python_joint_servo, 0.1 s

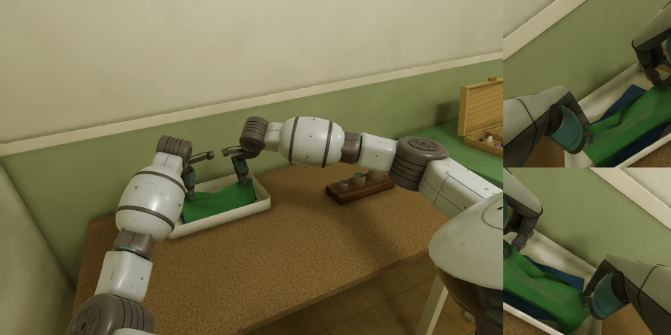R joints 130 14 -84 69 -120 76 -124, 970 68 122, -1 0 -100, 100 1 -1, 0, tips 23 52 151, 24 72 153, 9 56 79. L joints 110 37 -51 78 51 -83 30, 968 265 122, -1 -1 -100, -100 -1 1, 0, tips 22 -47 153, 25 -66 154, 9 -56 79. Torso joints 261. Base. Camera 104 299 671, 84 -26 -48, -34 -94 -8
right.servo_j([2.264, 0.244, -1.473, 1.200, -2.090, 1.319, -2.162])
right.gripper.move(0.000)
right.move_thumb(0.023, 0.052, 0.151)
right.move_index(0.024, 0.072, 0.153)
right.move_middle(0.009, 0.056, 0.079)
left.servo_j([1.927, 0.643, -0.890, 1.367, 0.885, -1.451, 0.526])
left.gripper.move(0.000)
left.move_thumb(0.022, -0.047, 0.153)
left.move_index(0.025, -0.066, 0.154)
left.move_middle(0.009, -0.056, 0.079)
torso.move(0.261)
base.move(0.000, 0.000, 0.000)

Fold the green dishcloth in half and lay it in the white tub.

right.servo_j([2.242, 0.204, -1.481, 1.097, -2.101, 1.263, -2.207])
right.move_thumb(0.023, 0.060, 0.148)
right.move_index(0.025, 0.063, 0.150)
left.servo_j([1.920, 0.604, -0.896, 1.277, 0.863, -1.390, 0.491])
left.move_thumb(0.023, -0.059, 0.148)
left.move_index(0.027, -0.053, 0.149)
